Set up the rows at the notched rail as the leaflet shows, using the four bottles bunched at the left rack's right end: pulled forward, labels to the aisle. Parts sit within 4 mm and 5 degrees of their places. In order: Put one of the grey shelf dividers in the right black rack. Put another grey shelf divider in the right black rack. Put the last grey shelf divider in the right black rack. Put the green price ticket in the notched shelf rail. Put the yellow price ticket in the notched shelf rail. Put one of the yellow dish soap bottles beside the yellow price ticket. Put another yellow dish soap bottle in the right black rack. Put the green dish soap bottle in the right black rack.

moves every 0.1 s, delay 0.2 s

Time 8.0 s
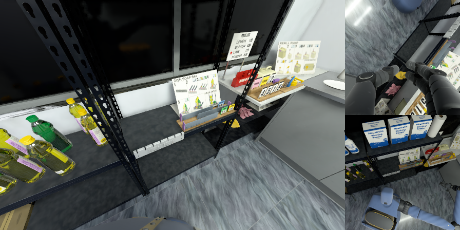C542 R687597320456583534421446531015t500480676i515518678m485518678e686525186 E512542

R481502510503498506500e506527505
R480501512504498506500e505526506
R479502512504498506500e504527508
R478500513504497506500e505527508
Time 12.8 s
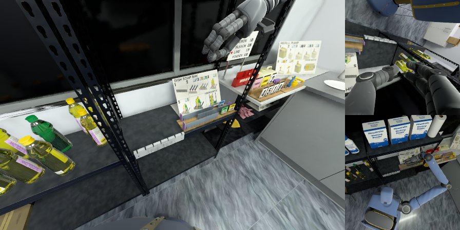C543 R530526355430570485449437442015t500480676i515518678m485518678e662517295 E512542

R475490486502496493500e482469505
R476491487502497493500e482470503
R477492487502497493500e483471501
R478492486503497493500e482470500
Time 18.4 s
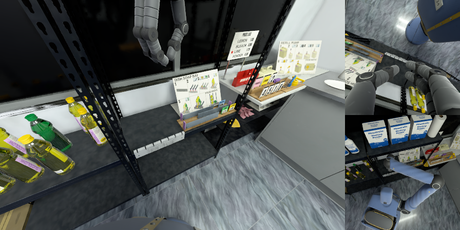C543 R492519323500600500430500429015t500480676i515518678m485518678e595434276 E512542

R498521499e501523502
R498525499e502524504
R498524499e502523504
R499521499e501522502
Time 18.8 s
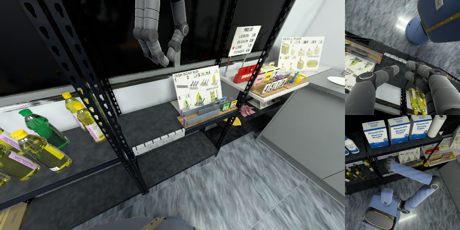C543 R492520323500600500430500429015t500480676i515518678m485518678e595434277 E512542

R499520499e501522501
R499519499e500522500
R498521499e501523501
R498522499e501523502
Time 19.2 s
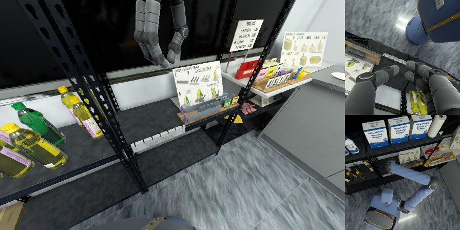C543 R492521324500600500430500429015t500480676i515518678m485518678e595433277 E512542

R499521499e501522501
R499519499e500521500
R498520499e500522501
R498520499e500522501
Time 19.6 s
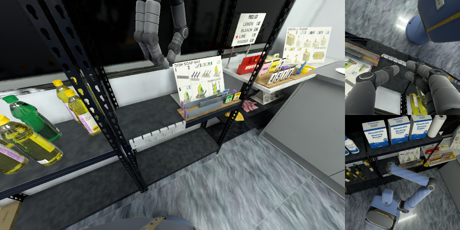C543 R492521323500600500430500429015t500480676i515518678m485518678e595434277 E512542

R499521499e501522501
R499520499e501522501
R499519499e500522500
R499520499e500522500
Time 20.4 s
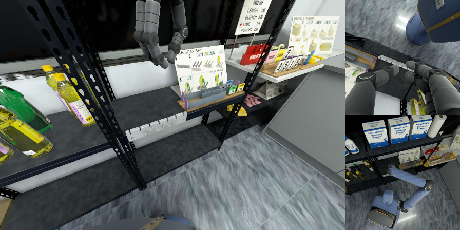C543 R492521324500600500430500429015t500480676i515518678m485518678e595434277 E512542

R499520499e501522501
R499520499e500522501
R499520499e500522501
R498520499e500522501
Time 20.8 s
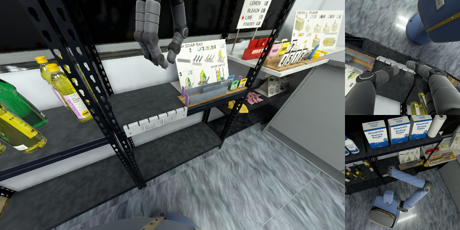C543 R492521323500600500430500429015t500480676i515518678m485518678e595433277 E512542

R498521499e500522501
R499520499e500522500
R499520499e501522500
R499519499e500521500
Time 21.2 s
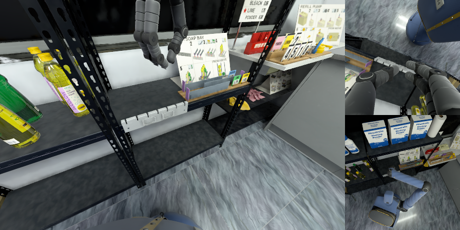C543 R492520323500600500430500429015t500480676i515518678m485518678e595434277 E512542

R499516500e499520498
R499511500e499516497
R499507499e499510499
Re500504501
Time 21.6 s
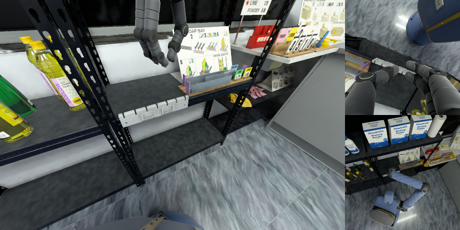C543 R492519324500600500430500429015t500480676i515518678m485518678e595433276 E512542

hold
hold
E501495
E504477
E507455
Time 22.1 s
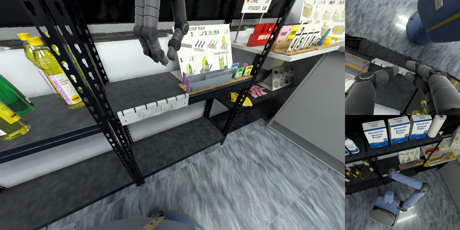C542 R493519323500600500430500429015t500480676i515518678m485518678e595434276 E512542

E509445
E507455
hold
hold
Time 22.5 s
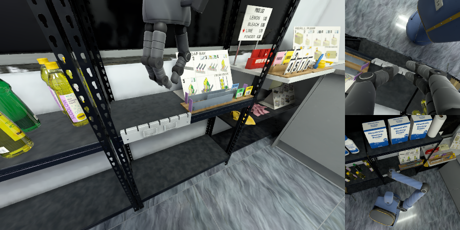C532 R496524322500600500428500431015t500480676i515518678m485518678e596439271 E514531

hold
hold
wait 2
R505504507500496500500e500497493
R512508516500492500500e501495487
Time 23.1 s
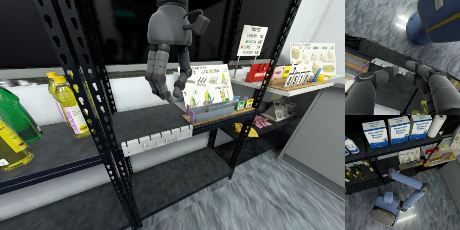C529 R496525322500600500427500431015t500480676i515518678m485518678e597440270 E514529

R521512526500486500500e505498492
R529515534501482500500
R535519542501478500500
R537521546501476499500
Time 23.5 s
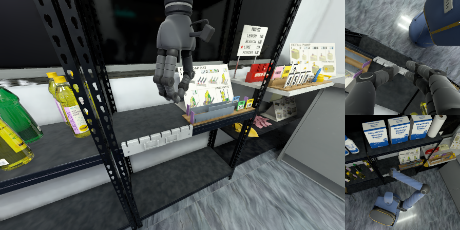C529 R503529330500600499439499421015t500480676i515518678m485518678e598439268 E514529

R538521547501475499500
R538521546501475499500
R539521547501475499500
R539522547501475499500
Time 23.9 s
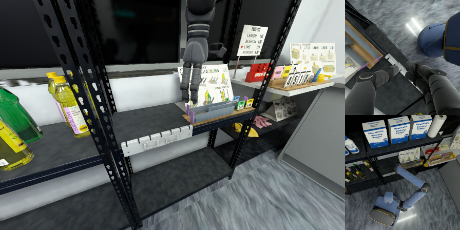C529 R519538349499600499470499405015t500480676i515518678m485518678e601443273 E514529

R538522547502475499500
R538521547502475499500
R538520546502475499500
R535521543501476499500e501515523
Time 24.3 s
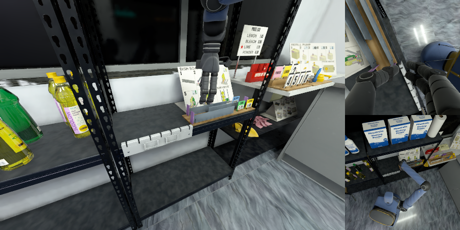C529 R536548369500600499506499400015t500480676i515518678m485518678e601447279 E514529

R528522535501481499500e509522527
R520524525501487499500e513524525
R511523513502493499500e511518517
R503519505501497499500e508512510
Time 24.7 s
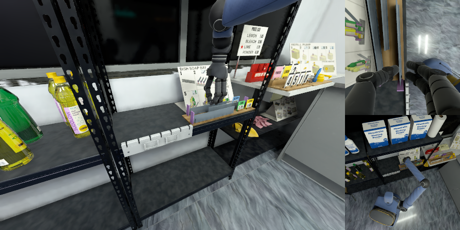C529 R550557386500600498536499407015t500480676i515518678m485518678e603454289 E514529

R499510500e504507506
Re502503503
R499499499501500500500
R499499500
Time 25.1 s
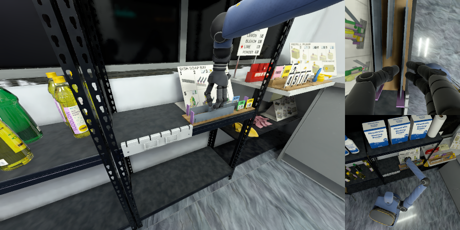C529 R552564388500600499541499409015t500480676i515518678m485518678e605457292 E514529

hold
hold
hold
R499505499
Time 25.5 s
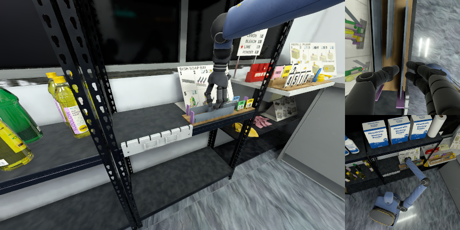C529 R552564388500600500541500409015t500480676i515518678m485518678e605457292 E514529

R499512499
R499517499
R498516499
R498515498
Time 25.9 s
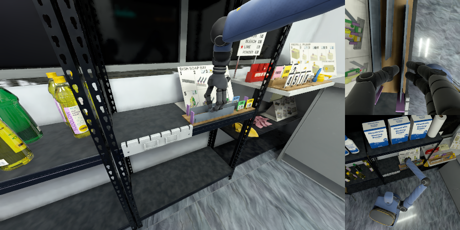C529 R552568388500600500541500409015t500480676i515518678m485518678e606458293 E514529

R499512498
R499507499
hold
R499499499
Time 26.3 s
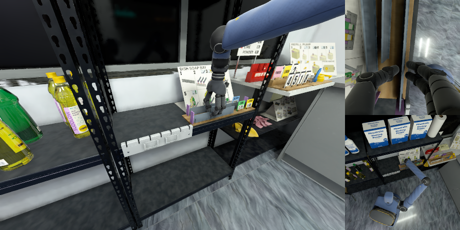C529 R552574388500600500541500409015t500480676i515518678m485518678e609462295 E514529

hold
hold
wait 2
R500498500
hold
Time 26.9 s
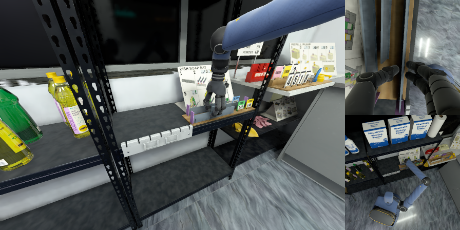C529 R552575388500600500541500409015t500480676i515518678m485518678e609462295 E514529

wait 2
Rt500504501i500494500m500494500
hold
Rt500505500i500494500m500494500
Rt500506500i500494500m500494500
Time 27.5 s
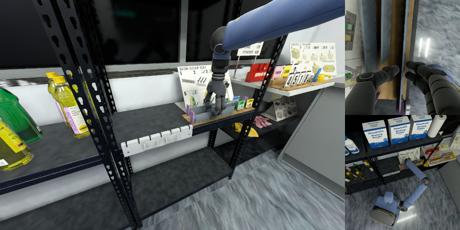C529 R552574388500600500541500409014t500481676i515517678m485517678e609462295 E514529

Rt500506500i500494500m500494500
Rt500505500
R499493499t500508496i500493497m500493497
R499482500t500516491i500487493m500487493
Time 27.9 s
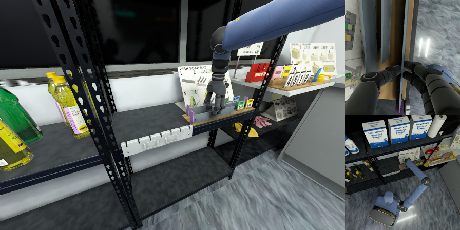C529 R552574388500600500541500409001t500487678i515510679m485510679e609462295 E514529

R499469500t500523487i500481490m500481490e488487491
R498459499m500482491
R498459499t500523488m500482491
R499467500
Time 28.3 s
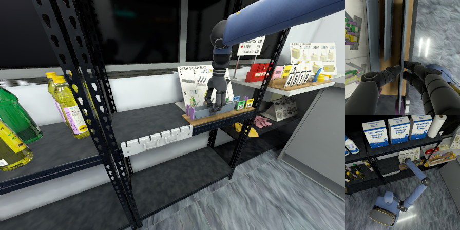C529 R552565388500600500541500409000t500488676i515509678m485509678e605456291 E514529

R500480500i500481491
R499490500
hold
hold
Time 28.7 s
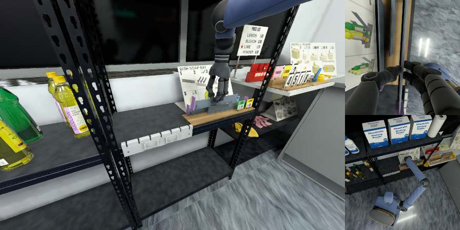C529 R552554388500600500541500409000t500489676i515509678m485509678e602453288 E514529

R488499495499500499500
R475499491
R458499486499500499500
R446498482499500499500e479497508
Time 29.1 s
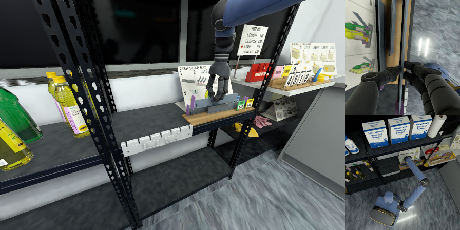C529 R549554387500600499541499409000t500489676i515509678m485509678e599452289 E514529

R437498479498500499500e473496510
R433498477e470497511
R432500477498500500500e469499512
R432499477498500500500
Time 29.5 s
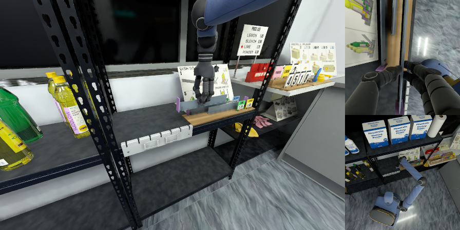C529 R526554380502600497540497409000t500489676i515509678m485509678e588450292 E514529

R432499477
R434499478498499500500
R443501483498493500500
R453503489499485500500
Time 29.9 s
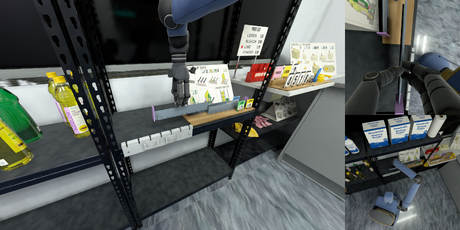C529 R498554370503600495540494409000t500495673i515504676m485504676e573450297 E514529

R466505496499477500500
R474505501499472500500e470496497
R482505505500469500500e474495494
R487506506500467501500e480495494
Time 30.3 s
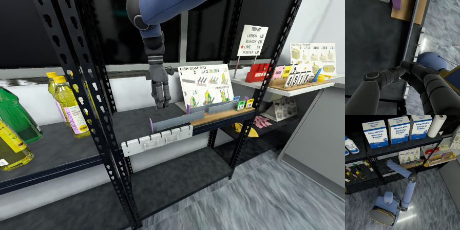C529 R480556367506600494562492422000t500495673i515504676m485504676e558449297 E514529

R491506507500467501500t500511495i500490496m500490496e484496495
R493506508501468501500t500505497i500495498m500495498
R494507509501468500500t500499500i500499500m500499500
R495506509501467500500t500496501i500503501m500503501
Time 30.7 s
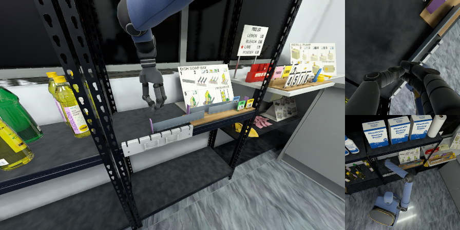C529 R476558369507600496588492454000t500495673i515504676m485504676e551447295 E514529

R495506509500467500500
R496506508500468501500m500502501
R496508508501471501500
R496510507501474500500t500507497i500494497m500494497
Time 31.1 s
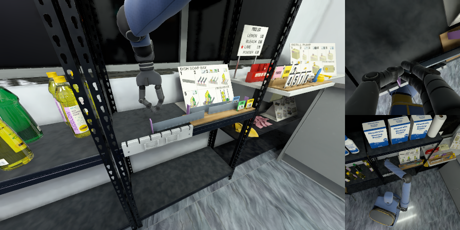C529 R473562374508600500599492506000t500491674i515506677m485506677e544445292 E514529

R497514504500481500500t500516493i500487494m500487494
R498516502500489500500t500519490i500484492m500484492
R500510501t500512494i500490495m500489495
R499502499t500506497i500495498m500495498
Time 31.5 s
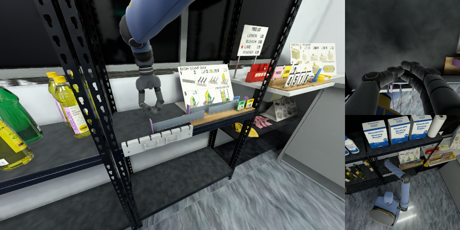C529 R472567377507600503592492539000t500494674i515504676m485504676e542446293 E514529

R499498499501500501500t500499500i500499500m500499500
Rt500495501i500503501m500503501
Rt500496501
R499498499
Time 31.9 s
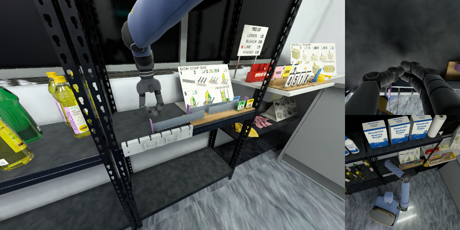C529 R472569377507600503591493541000t500494674i515504677m485504676e542446293 E514529

R500489499t500497501i500504501m500504501
R501480499500502500500t500493502i500508501m500508501
R505473498500508500500t500490502i500511501m500511501
R511473498500517500500t500492501
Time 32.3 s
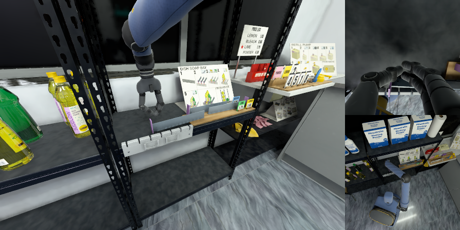C529 R472566377506600504591493541000t500489675i515508678m485508678e543444291 E514529

R518480497501527501500
R523488496501535501500t500499500
R526495495501540501500
R527498494501543501500
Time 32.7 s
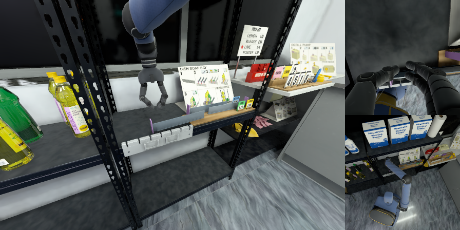C529 R478557376506600503599494512015t500480676i515518678m485518678e551443290 E514529

R527499494502544501500e534507508
R528499494502544501500e533508507
R526501494502542501500e533510508
R525505495501540501500e533512510
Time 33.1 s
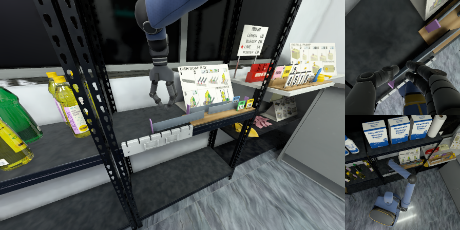C529 R490557374505600502587497451016t500480676i515518678m485518678e566446293 E514529

R521512496501534501500e528514512
R516518496500526501500e523515513
R508521497500515500500e514514513
R502518498500507500500
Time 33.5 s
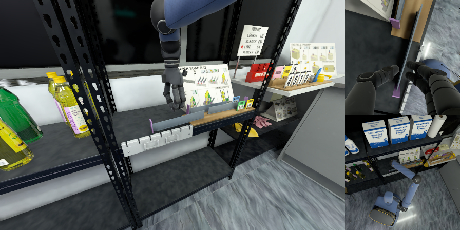C529 R500560372504600502549500413016t500480676i515518678m485518678e579451297 E514529

R499510499
hold
R499499499
hold
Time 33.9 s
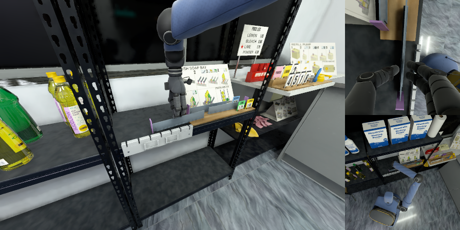C529 R501566372504600501540500408016t500480676i515518678m485518678e582454299 E514529

R499501500
R499508500500500499500
R499515499
R498519499
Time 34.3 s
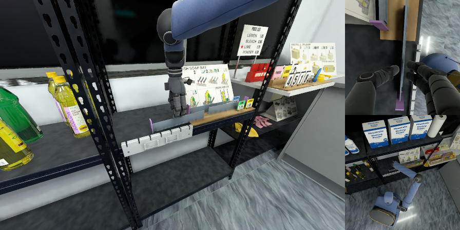C529 R501567372504600501540500408016t500480676i515518678m485518678e581455300 E514529

R498517499
R498510499
R499503499
hold
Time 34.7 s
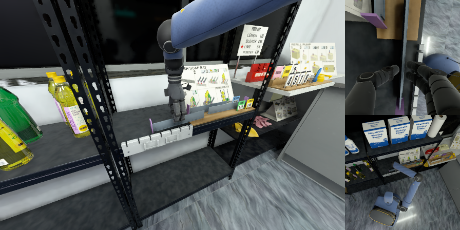C529 R501574372504600501540499408016t500480676i515518678m485518678e582457303 E514529

hold
Rt500504500i500495500m500495500
Rt500505500i500494500m500494500
Rt500505500i500494500m500494500
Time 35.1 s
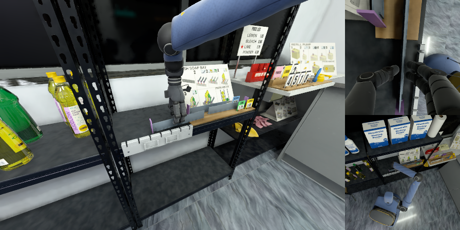C529 R501575372504600501540499408014t500481677i515518678m485518678e582458304 E514529

Rt500505500i500494500m500494500
Rt500505500i500494500m500494500
Rt500505500i500495499m500495499
Rt500504498i500496498m500496498
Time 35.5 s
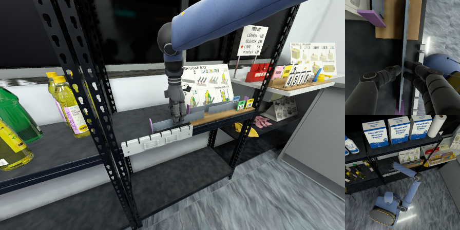C529 R501575372504600501540499408002t500487677i515511679m485511679e582458304 E514529

Rt500513494i500489495m500490495
Rt500521488i500483491m500483491
Rt500522488i500482491m500482491
R499497499t500522488i500481491m500482491
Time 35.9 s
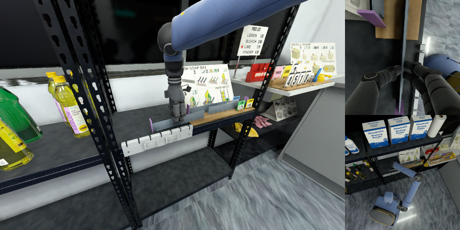C529 R501575372504600501540499408000t500488676i515509678m485509678e582458304 E514529

R499487500
R499475500
R498464499e492484484
R499459499
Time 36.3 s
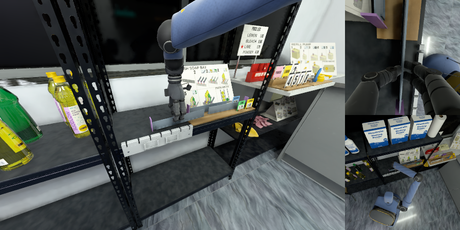C529 R501570372504600501540500408000t500489676i515509678m485509678e582456302 E514529

R499462500
R499472500
R499486500
hold
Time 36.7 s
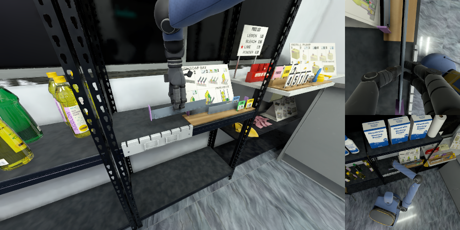C529 R501556372504600501540500408000t500489676i515509678m485509678e579449295 E514529

R499499499
hold
R498498497500499499500
R497499489500496500500
R495499479500492501500
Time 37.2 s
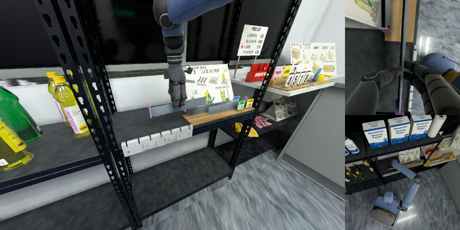C529 R501555372504600501540499408000t500489676i515509678m485509678e578449294 E514529

R493499469500485502500
R488500465500478502500
R484502472499474502500e505495491
R480504484499471502500
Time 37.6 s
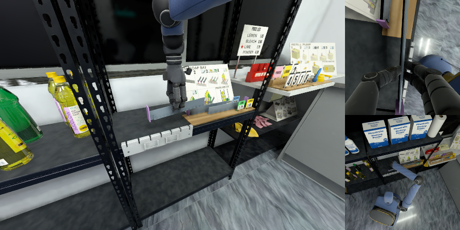C529 R499555362503600502555500416000t500489676i515509678m485509678e584447290 E514529

R479505496499470501500
R479506505499469501500
R478506512500469501500
R478507517500470501500
